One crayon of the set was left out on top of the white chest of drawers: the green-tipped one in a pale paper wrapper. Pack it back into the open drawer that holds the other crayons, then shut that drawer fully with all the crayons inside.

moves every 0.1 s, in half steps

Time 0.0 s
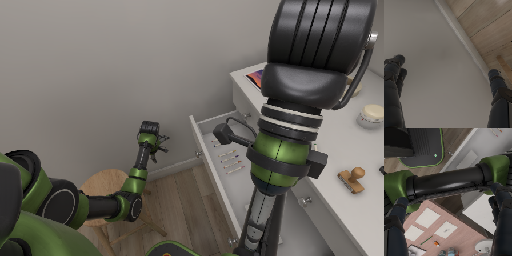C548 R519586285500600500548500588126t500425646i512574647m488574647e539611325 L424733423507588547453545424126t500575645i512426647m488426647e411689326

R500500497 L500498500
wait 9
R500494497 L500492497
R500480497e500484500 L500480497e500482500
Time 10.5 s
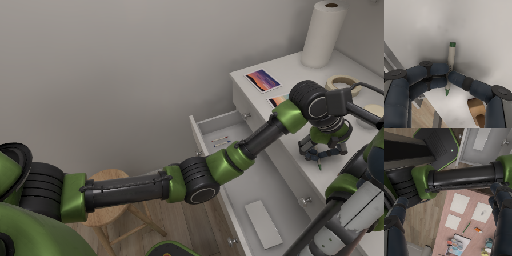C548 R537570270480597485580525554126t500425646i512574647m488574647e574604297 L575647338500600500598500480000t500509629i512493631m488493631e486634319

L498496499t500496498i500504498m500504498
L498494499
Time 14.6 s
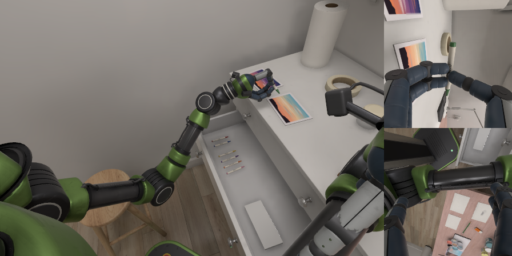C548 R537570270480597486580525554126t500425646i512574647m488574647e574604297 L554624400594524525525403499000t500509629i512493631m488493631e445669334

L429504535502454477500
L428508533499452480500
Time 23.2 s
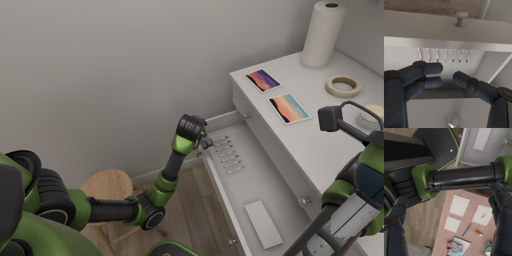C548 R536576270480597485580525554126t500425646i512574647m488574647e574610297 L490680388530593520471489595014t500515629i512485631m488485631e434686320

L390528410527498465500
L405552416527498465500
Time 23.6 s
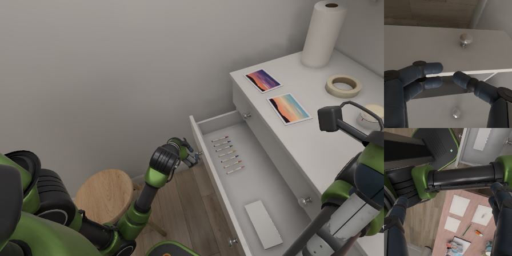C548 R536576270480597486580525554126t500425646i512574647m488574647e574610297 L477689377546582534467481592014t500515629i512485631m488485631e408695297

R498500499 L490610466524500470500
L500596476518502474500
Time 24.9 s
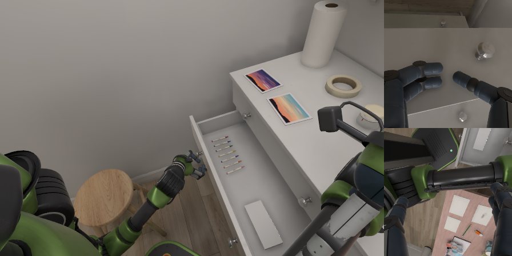C548 R536576270480597485580525554126t500425646i512574647m488574647e574611297 L483704375556571542464476590014t500515629i512485631m488485631e394694286

L588498525
L600496529m500499502
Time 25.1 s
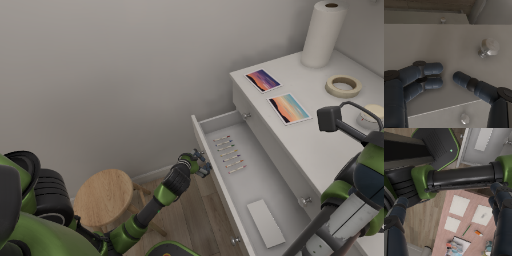C548 R536576270480597486580525554126t500425646i512574647m488574647e574611297 L490704377556571542464476590013t500515629i512485631m488486629e399695290

L604496529
L602496528m500499502
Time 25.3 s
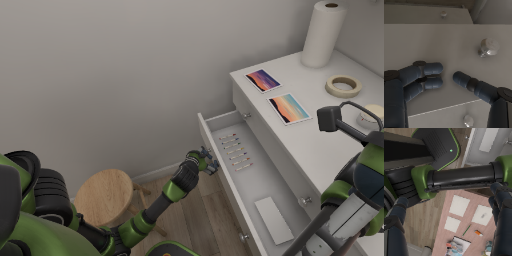C548 R536576270480597485580525554126t500425646i512574647m488574647e574611297 L498704380556571542464476590013t500515629i512485631m488486630e406695294

L602496528
L601496530t500501500m500498502
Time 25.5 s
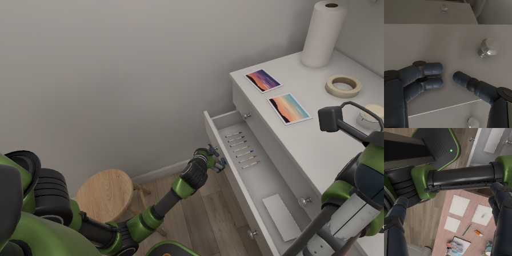C548 R537576270480597486580525554126t500425646i512574647m488574647e574611297 L506704382556571542464476590013t500515629i512485631m488486630e412695298

L601496530
L601496530m500497502
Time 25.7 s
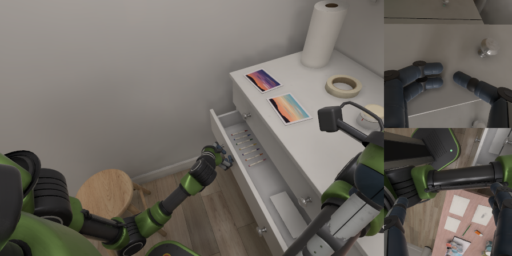C548 R536576270480597486580525554126t500425646i512574647m488574647e574611297 L512704384556571542464476590013t500516629i512485631m488486630e419693302

L601496530
L600498529
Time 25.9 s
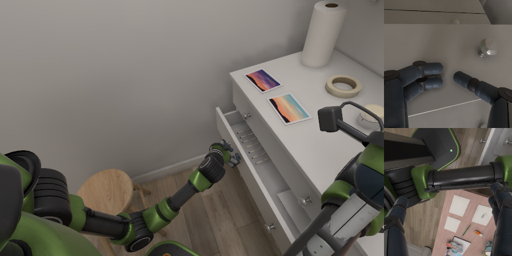C548 R537576270480597486580525554126t500425646i512574647m488574647e574611297 L520704386556571542464476590014t500516629i512485631m488486630e425692306

L594496527
L584496523m500497502
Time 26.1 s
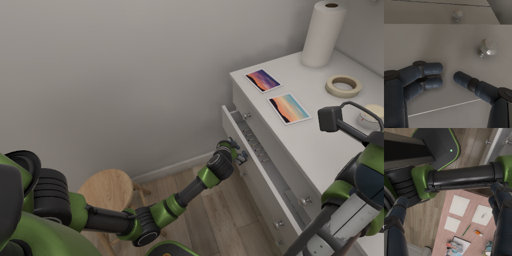C548 R537576270480597486580525554126t500425646i512574647m488574647e574610297 L530704389556571542464476590014t500516629i512485631m488485630e432689309

L574498520
L559498517
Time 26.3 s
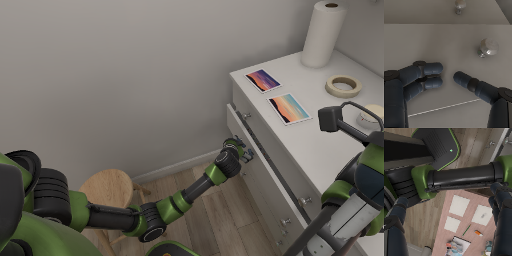C548 R537576270480597485580525554126t500425646i512574647m488574647e574610297 L535704390556571542464476590014t500516629i512485631m488485630e437687311

L545498512
L530498509
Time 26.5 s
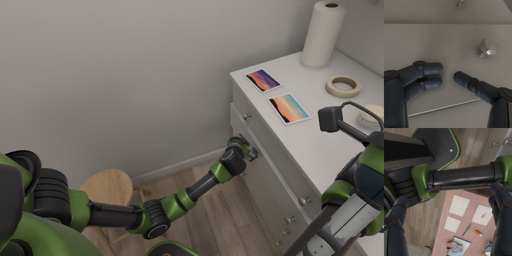C548 R537576270480597486580525554126t500425646i512574647m488574647e574610297 L541704392556571542464476590014t500516629i512485631m488485631e441685313

L520498507
Lm500501500
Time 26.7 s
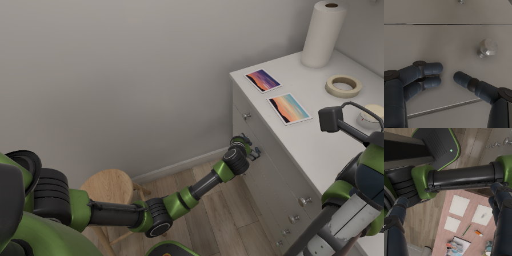C548 R537576270480597486580525554126t500425646i512574647m488574647e574610297 L543704392556571542464476590015t500516629i512485631m488483632e443684313

L504498501m500502499
Lm500502499
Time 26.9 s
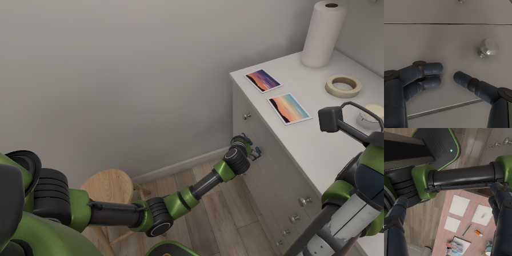C548 R536576270480597486580525554126t500425646i512574647m488574647e574610297 L543704392556571542464476590015t500516629i512485631m488484631e443684314

hold
hold
L473496493
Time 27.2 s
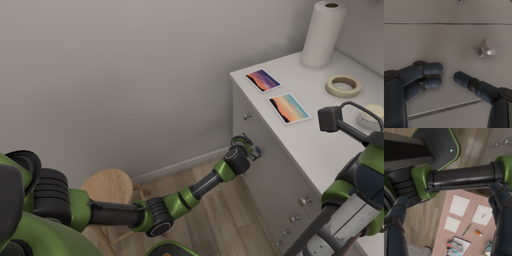C548 R537576270480597486580525554126t500425646i512574647m488574647e574610297 L543704392556571542464476590015t500516629i512485631m488484631e443684314

L444496485t500504501i500496500m500496500
L411492474t500513501i500487500m500487500
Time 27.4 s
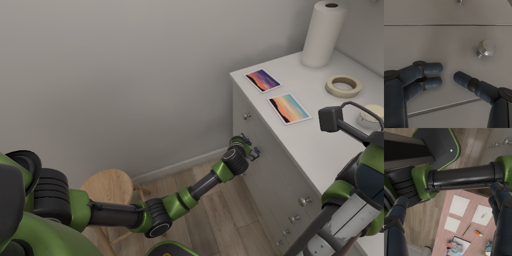C548 R537576270480597485580525554126t500425646i512574647m488574647e574610297 L540704392556571542464476590016t500517629i512484631m488484631e440685313

L393484468t500515500i500485500m500485500
L390476469i500489500
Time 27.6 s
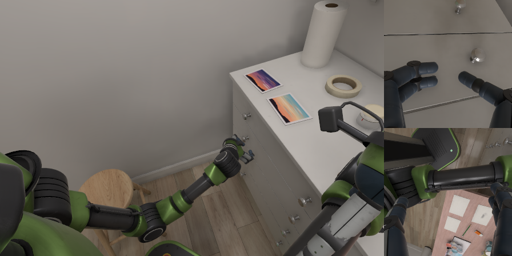C548 R537576270480597485580525554126t500425646i512574647m488574647e574610297 L535703390556571542464476590028t500524630i512478631m488478631e434689310

L400472471
L432478479
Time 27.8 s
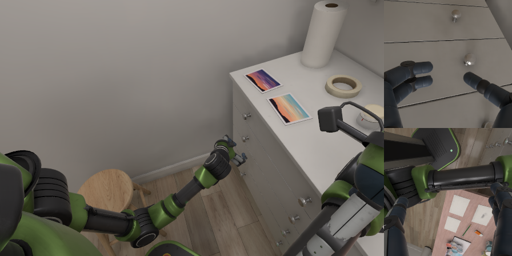C548 R536576270480597486580525554126t500425646i512574647m488574647e574610297 L524701387556571542464476590044t500531629i512470631m488470631e427691307

L462486488
hold
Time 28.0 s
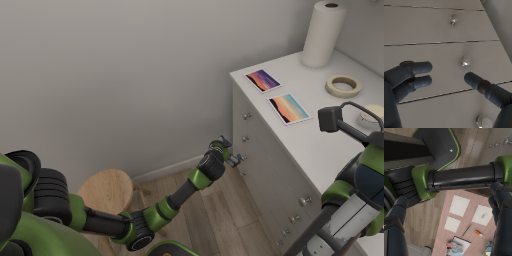C548 R536576270480597486580525554126t500425646i512574647m488574647e574611297 L520699386556571542464476590045t500532629i512470631m488470631e425692305

hold
hold
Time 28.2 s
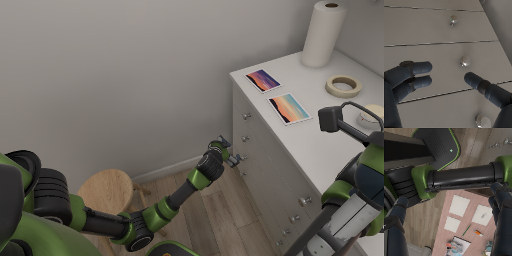C548 R537576270480597486580525554126t500425646i512574647m488574647e574611297 L519699386556571542464476590045t500532629i512470631m488470631e424692305

hold
hold
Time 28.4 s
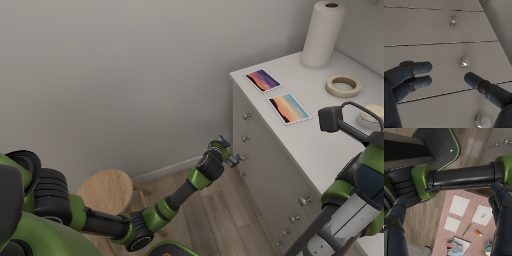C548 R537576270480597485580525554126t500425646i512574647m488574647e574611297 L519699386556571542464476590045t500532629i512470631m488469631e424692305

hold
hold
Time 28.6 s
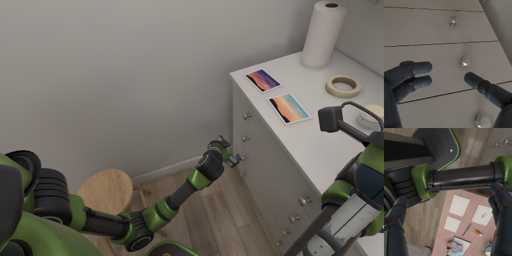C548 R537576270480597485580525554126t500425646i512574647m488574647e574611297 L519699386556571542464476590045t500532629i512470631m488469631e424692305

hold
hold
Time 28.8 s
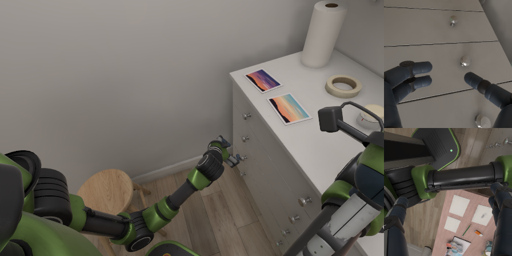C548 R537576270480597486580525554126t500425646i512574647m488574647e574611297 L519699386556571542464476590045t500532629i512470631m488469631e424692305

done
